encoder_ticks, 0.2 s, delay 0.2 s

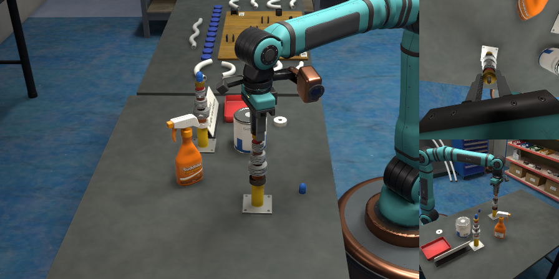R joints -22 3 88 0 88 -164, 645 240 231, 0 0 -100, 12 -99 0, 28. Camera 939 1421 967, -12 -84 -53, -98 17 -4
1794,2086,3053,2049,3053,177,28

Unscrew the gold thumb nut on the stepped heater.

1794,2086,3050,2049,3055,609,40
